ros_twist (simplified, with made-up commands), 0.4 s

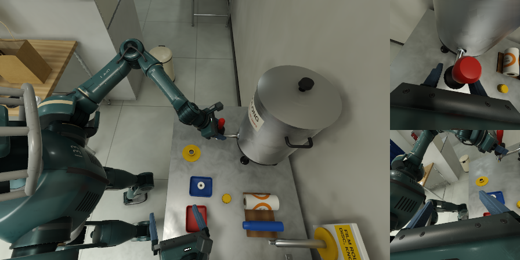R 376 -134 292, -21 86 -46, 95 7 -30, 110. L 594 171 160, 67 -3 -74, -5 -100 0, 57. Base. Camera 421 -180 839, 8 48 -87, 99 -14 1

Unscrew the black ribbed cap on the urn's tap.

right_twist: {linear: {x: 0.000, y: 0.000, z: 0.000}, angular: {x: 0.00, y: 0.00, z: 0.00}}
right_gripper: {position: 0.110}
left_twist: {linear: {x: -0.007, y: -0.013, z: 0.001}, angular: {x: 0.02, y: -0.02, z: -1.29}}
left_gripper: {position: 0.057}
cmd_vel: {linear: {x: 0.000, y: 0.000}, angular: {z: 0.000}}
